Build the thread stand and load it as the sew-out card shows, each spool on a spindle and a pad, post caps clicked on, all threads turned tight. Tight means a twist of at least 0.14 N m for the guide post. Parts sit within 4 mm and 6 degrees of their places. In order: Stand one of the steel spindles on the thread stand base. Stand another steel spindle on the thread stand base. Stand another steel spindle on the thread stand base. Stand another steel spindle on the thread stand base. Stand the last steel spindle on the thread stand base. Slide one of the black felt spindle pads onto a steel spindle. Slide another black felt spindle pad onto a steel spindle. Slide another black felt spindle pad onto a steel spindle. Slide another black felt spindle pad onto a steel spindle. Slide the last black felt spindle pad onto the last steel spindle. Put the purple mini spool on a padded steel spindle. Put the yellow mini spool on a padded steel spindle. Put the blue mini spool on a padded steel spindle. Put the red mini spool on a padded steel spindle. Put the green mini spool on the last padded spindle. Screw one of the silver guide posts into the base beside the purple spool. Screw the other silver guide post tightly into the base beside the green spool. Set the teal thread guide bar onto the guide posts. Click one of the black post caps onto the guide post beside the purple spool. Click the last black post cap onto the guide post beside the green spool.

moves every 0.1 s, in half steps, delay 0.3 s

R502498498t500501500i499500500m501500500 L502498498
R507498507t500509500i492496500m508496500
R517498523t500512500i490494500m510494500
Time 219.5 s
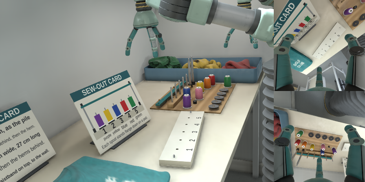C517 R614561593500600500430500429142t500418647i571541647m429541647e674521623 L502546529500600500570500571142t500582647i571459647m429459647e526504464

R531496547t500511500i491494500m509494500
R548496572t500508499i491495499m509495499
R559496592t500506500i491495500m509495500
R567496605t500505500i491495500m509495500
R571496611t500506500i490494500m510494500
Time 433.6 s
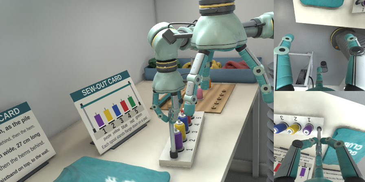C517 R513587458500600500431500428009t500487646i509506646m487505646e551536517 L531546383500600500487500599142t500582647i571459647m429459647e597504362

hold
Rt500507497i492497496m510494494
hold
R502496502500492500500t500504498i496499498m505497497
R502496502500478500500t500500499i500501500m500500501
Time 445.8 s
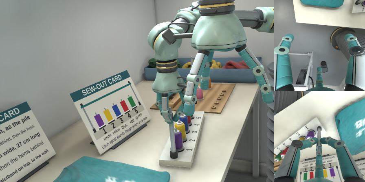C517 R513587458499600501401500489008t500488645i509505645m488506645e552519516 L531546383500600500487500599142t500582647i571459647m429459647e597504362

R504496503500634500500i483492489
R504496503500636500500t500512493i481490487m518489488
R506496503500636500500t500514492i479489485m520487486
R506496503500636500500t500516491i476488483m522486484
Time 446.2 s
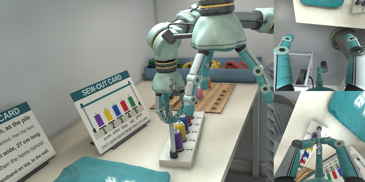C517 R513587458500600501410500544008t500488645i509505645m488506645e552520516 L531547383500600500487500599142t500582647i571459647m429459647e597505362

R506496501500636500500
R506496501500636500500i476488482
R506496501500636500500e499520496
R508496501500636500500
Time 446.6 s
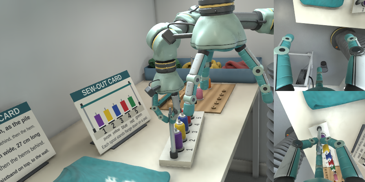C517 R512587458500600501470500595007t500488645i509505645m488506645e552522516 L531547383500600500487500599142t500582647i571459647m429459647e597504362

R506496499500636500500
R506496499500636500500
R506496499500636500500
R506496499500636500500
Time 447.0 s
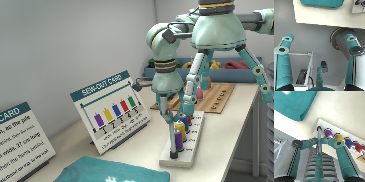C517 R512587458501600500547499588007t500488645i509505645m488506645e551524517 L531546383500600500487500599142t500582647i571459647m429459647e597504362

R506496499500636500500
R505496497500636500500t501516491m521485485
R505496497500632502500e499526494
R505496497500610502500
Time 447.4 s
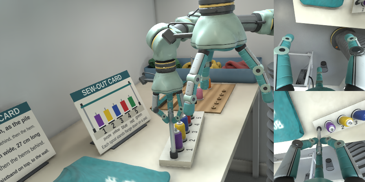C517 R513587458501600500596499527007t500488645i509505645m488506645e551526518 L531546383500600500487500599142t500582647i571459647m429459647e597504362

R504496499500586502500
R502496498500568500500t501516490i475489482
R502496498500560500500
R502496498500558500500
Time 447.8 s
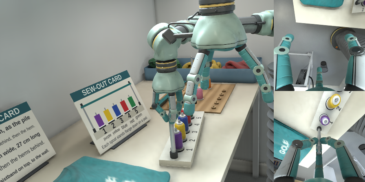C517 R513587458500600500590500456007t500488645i509505645m488505645e551529518 L531546383500600500487500599142t500582647i571459647m429459647e597504362

R502496498498556502500
R502496498498558502500
R500496498500558502500
R500496498500558500500
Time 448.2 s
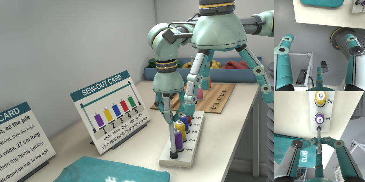C517 R513587458500600500568500426007t500487645i509504645m488505645e551530518 L531546383500600500487500599142t500582647i571459647m429459647e597504362

R500496500500556500500
R502496500500556500500
R502496500500558502500t501517490i474491482m519486485
R502496500500558502500
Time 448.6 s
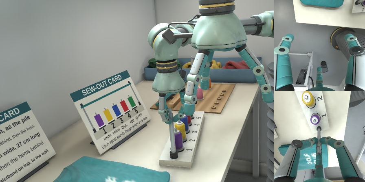C517 R513587458500600500543500410007t500487645i509504644m488505645e551532518 L531546383500600500487500599142t500582647i571459647m429459647e597504362

R502496500500556502500t501517491i474493482m518484486
R502496500498546500500t501517490i473493482
R502496500498534500500t501517490m517483486
R502496502498524500500t501517490i472494481m516482486
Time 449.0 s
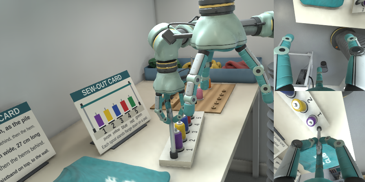C517 R513587458500600500506500400007t500487645i510503644m489506645e551533518 L531547383500600500487500599142t500582647i571459647m429459647e597504362

R502496502500520500500t502517490i472495482
R502496502500518500500t502517490i473496482m516481485
R502496502500518500500t502517490m516480485
R502496502500520502500t502517490i473497482
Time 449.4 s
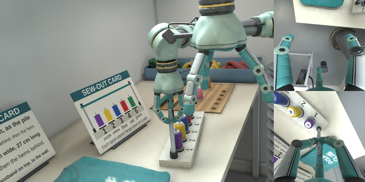C517 R513587458500600499486499401007t500487645i510502644m489507645e551534518 L531546383500600500487500599142t500582647i571459647m429459647e597504362

R504498503500500500500t502517490m516479485
Rt502517490i472498482m515479485
Rt502517490m515478485
Rt502517490i472499482
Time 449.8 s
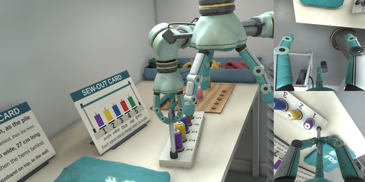C517 R513587458500600500475500403007t500487645i509501644m489507645e551534518 L531546383500600500487500599142t500582647i571459647m429459647e597504362

Rt502517490
Rt502517490m516477484
R502496502500510500500t502517490m515477484
R502496502500524500500t502517490i472500482
R502496502500536500500t502517490m515476484
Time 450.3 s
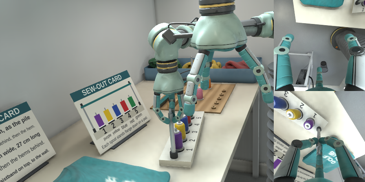C517 R513588458500600500480500402007t500487645i509502644m489507645e551534518 L531546383500600500487500599142t500582647i571459647m429459647e596504362

R501498504500542500500t502517490
R501498504500536500500t502517490i472501482m515475484
Rt502517490i472502483
Rt502517490
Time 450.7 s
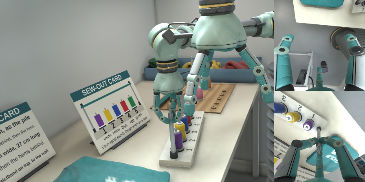C517 R513588458500600500467500406007t500487645i508502644m488507645e551534518 L531546383500600500487500599142t500582647i571459647m429459647e597504362

Rt502517490i474501484m515474483
Rt502517490
Rt502517490
R499496506t502512493i481501489m515484488
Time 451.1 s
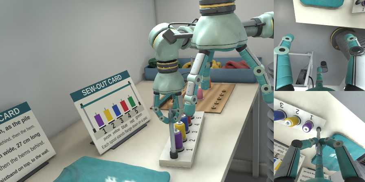C517 R514587457500600500456500410006t500488645i507503643m488507645e551535518 L531546383500600500487500599142t500582647i571459647m429459647e596504362

Rt500504498i494500497m504494497
R499490506t500499500i501500500m499500500
R501472506t500498500i501501500m498500500
R501452506t500497500i501502500m496500500
R506424517i500501499
R511414534500496500500
R520430572500488500500t500500499
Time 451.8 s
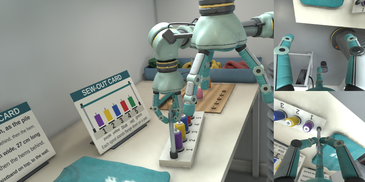C517 R513587458500600500455500411011t500486645i510504645m487509646e551534518 L531547383500600500487500599142t500582647i571459647m429459647e596504362

R531460608498480500500t500499500i503503500m499501500
R535486633500476500500t500498501i505504502
R538496641500474498500t500497502i506504503m499501501
R538500641500472498500m499501501
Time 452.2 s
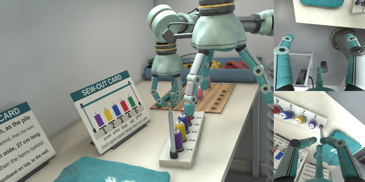C517 R514574462500600500457500410014t500484645i510505644m484509646e550526523 L531546383500600500487500599142t500582647i571459647m429459647e596504362

R538500639500472498500t500498501i503502501
R538500639500470498500
R538500639500470498500
R536500641500468498500
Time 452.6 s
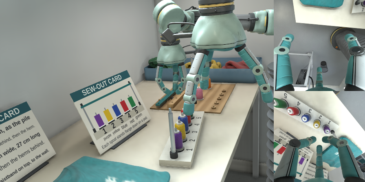C517 R520573485499600500471499404021t500481646i516509646m483510646e551526548 L531546384500600500487500599142t500582647i571459647m429459647e596504362

R536500641500468500500
R536500639500468500500
R536500639502466500500
R536498639502466498500
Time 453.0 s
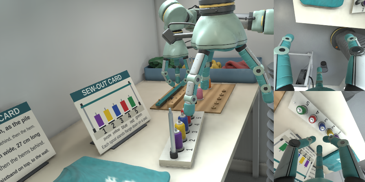C517 R526573509500600499489499401024t500480646i517510646m483510647e558526571 L531546383500600500487500599142t500582647i571459647m429459647e597504362

R536500639502466498500
R537498637500466500500
R538500637500464500500
R537498637500464500500
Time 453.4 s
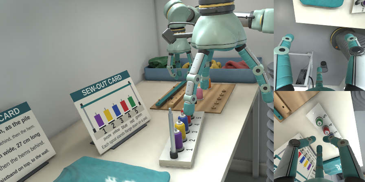C517 R532573533500600500509500400024t500480646i517510646m483510647e571525591 L531546383500600500487500599142t500582647i571459647m429459647e596504362

R537500637502464498500
R537498637502464500500
R537500637502464500500
R537500637500464500500
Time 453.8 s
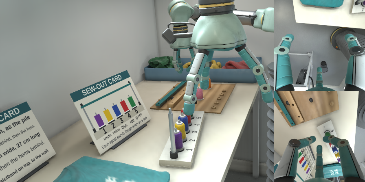C517 R538574556500600499529499404024t500480647i517510646m483510647e587525606 L531546384500600500487500599142t500582647i571459647m429459647e596504362

R537500637500464500500
R537498637500466500500
R537498637502466500500
R537498637502466500500
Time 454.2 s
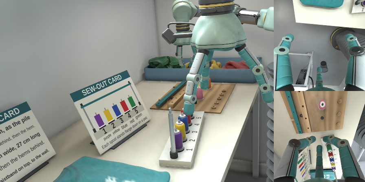C517 R543574580500600499548500412024t500480647i517510646m483510647e603527616 L531546384500600500487500599142t500582647i571459647m429459647e596504362

R538500637502466500500
R538498637502466500500
R537498637502468500500
R537498635502468500500
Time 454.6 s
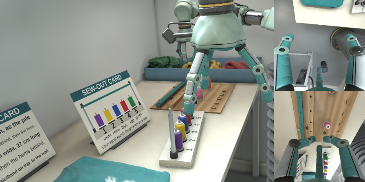C517 R549574604500600499565499424024t500480647i517510646m483510647e616531621 L531546384500600500487500599142t500582647i571459647m429459647e596504362

R537498635502470500500
R537498635502470500500
R537498635502472500500
R536500629502474500500
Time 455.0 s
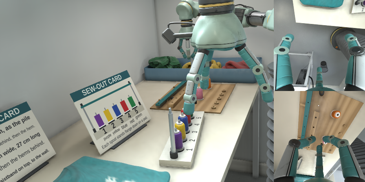C517 R555574628500600499578499438024t500480647i517510646m483510647e623533623 L531546384500600500487500599142t500582647i571459647m429459647e596504362

R531502618502478500500
R523506588504484501500
R514510557504490501500
R508508525
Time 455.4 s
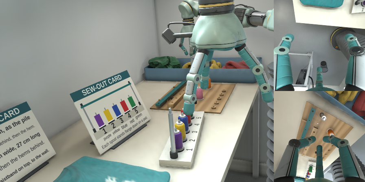C517 R561575651500600499587499451024t500480647i517510646m483510647e623533623 L531546384500600500487500599142t500582647i571459647m429459647e596505362

hold
hold
hold
R502496498500500500500
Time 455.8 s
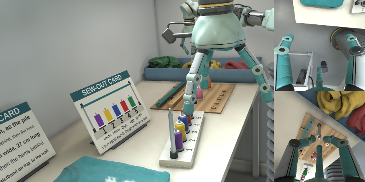C517 R564577663500600499591500458024t500480647i517510646m483510647e619532622 L531546384500600500487500599142t500582647i571459647m429459647e596505362

hold
R500502498
R501514496
R501528496
R503542496
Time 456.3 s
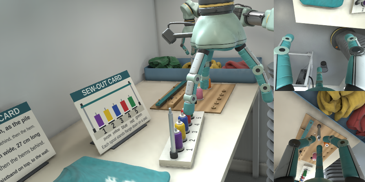C517 R564577664500600500591500458024t500480647i517510646m483510647e619532622 L531546384500600500487500599142t500582647i571459647m429459647e596505362

R503546496
R503548496
R503538496
R502528498
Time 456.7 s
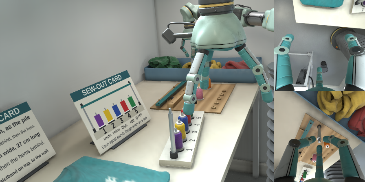C517 R564582663500600500591500458024t500480647i517510646m483510647e620533622 L531546384500600500487500599142t500582647i571459647m429459647e596505362

R502516498
hold
hold
hold
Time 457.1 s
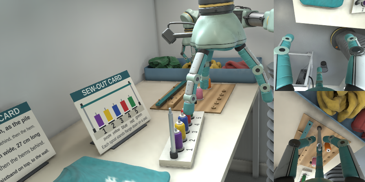C517 R564590663500600500591500458024t500480647i517510646m483510647e621534622 L531546384500600500487500599142t500582647i571459647m429459647e596505362

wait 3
R501494494
R501494492
hold
hold
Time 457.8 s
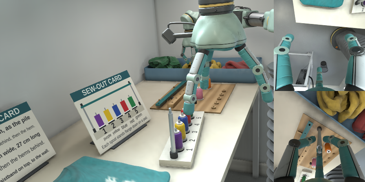C517 R564591663500600500591500458024t500480647i517510646m483510647e621534622 L531546384500600500487500599142t500582647i571459647m429459647e596505362

hold
Rt500505500i496498500m504497500
hold
Rt500505500i496498500m505497500
Rt500505500i496498500m505497500
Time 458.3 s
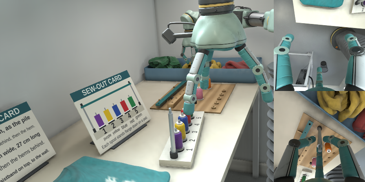C517 R563591663500600500591500458023t500480647i517510646m483510647e622534622 L531546384500600500487500599142t500582647i571459647m429459647e596505362

Rt500505500i496498500m505497500
Rt500505500i496497500m505497500
Rt500503499i497498498m504498498
Rt500507496i491494494m510495494
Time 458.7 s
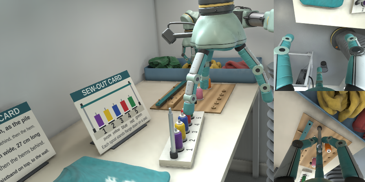C517 R563591663500600500591500458012t500487647i513508647m488507647e622534622 L531546384500600500487500599142t500582647i571459647m429459647e596505362

Rt500511493i485491490m515491490
Rt500512493m515491490
Rt500511494
hold
R502496498m514492491
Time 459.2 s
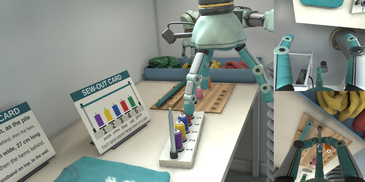C517 R563591663500600500591500458009t500488647i512507646m490506647e621534622 L531546384500600500487500599142t500582647i571459647m429459647e596505362

hold
R502492498
R503476496
R502456488500496500500
R496444461500484500500
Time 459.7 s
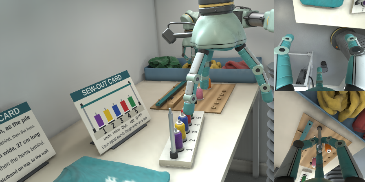C517 R563591663500600500591500458008t500488646i512507646m490506646e621534622 L531546384500600500487500599142t500582647i571459647m429459647e596505362

R490442432500472500500
R485454407500460500500
R485466399500454500500
R483478398500452500500
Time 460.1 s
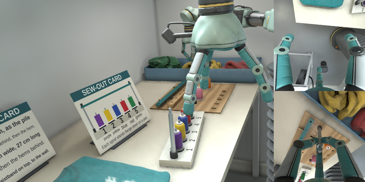C517 R563584659500600500593500462008t500488646i512507646m490506646e622534622 L531546384500600500487500599142t500582647i571459647m429459647e596505362

R484484403498452500500
R485486407498452500500
R485486409498452500500
R485486411500450500500
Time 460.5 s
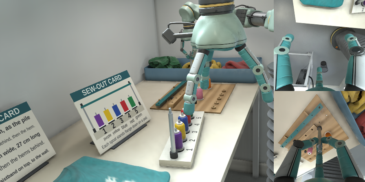C517 R559579643500600501599500488008t500488646i512507646m490506646e626534623 L531546384500600500487500599142t500582647i571459647m429459647e596505362

R486486413500450500500
R486486415500452500500
R486486417498452500500
R486486419498452500500
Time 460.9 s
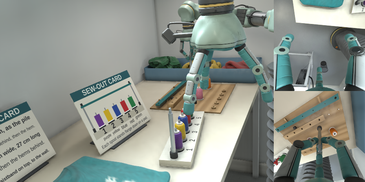C517 R557577628500600500599500517008t500488646i512507646m490506646e626534623 L531546384500600500487500599142t500582647i571459647m429459647e596505362

R488486419498450500500
R488486419500452500500
R488486419500452500500
R488486419500452500500
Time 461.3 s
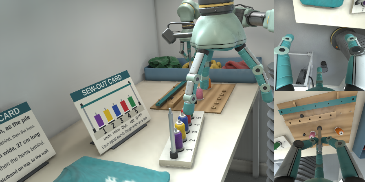C517 R554576614500600500590500544008t500488646i512507646m490506646e623533623 L531546384500600500487500599142t500582647i571459647m429459647e596504362

R486486419498450500500
R486486419498450500500e456486485
R486486419500452500500e452486483
R486486417500452500500e448482480
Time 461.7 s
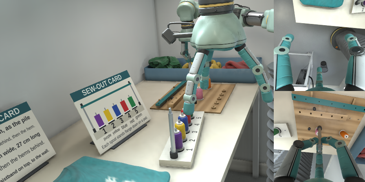C517 R551574600500600501573499568008t500488646i512507646m490506646e617532621 L531546384500600500487500599142t500582647i571459647m429459647e596504362

R488488415500452500500
R486486415500452500500
R486486413500452500500
R485486411498452500500
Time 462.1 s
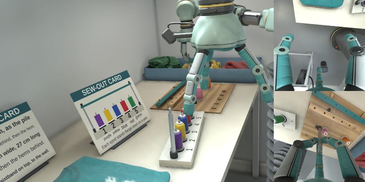C517 R548572586500600501550499586008t500488646i512507646m490506646e610530619 L531546384500600500487500599142t500582647i571459647m429459647e596504362

R485486409498450500500
R483486407498450500500
R484484403500452502500
R483486396500452502500
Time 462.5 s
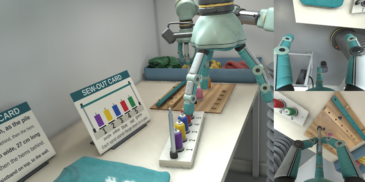C517 R546571572501600501524499597008t500488646i512507646m490506646e601528615 L531546384500600500487500599142t500582647i571459647m429459647e596504362

R485488399500456502500
R488498419500466500500
R492506446498478500500
R496506473
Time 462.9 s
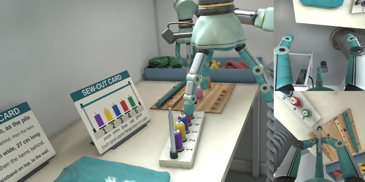C517 R542569555500600501495499600008t500488646i512507646m490506646e589525608 L531546384500600500487500599142t500582647i571459647m429459647e596504362

R499502490
hold
hold
hold
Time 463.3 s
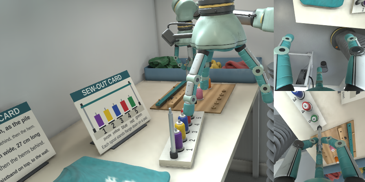C517 R541570546500600500482500598008t500488646i512507646m490506646e582524602 L531546383500600500487500599142t500582647i571459647m429459647e596504362

Rm515493491
hold
hold
R504498503
hold
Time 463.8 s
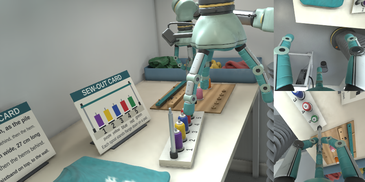C517 R540570546500600500482500598008t500489646i512507646m490506646e581524602 L531546383500600500487500599142t500582647i571459647m429459647e596504362

hold
R502498500
hold
hold
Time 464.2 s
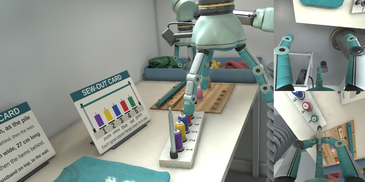C517 R541570546500600500482500598008t500489646i512507646m490506646e582524602 L531546384500600500487500599142t500582647i571459647m429459647e596504362

R504516501
R504534501
R504554501
R504560501
R504554501
R504542501
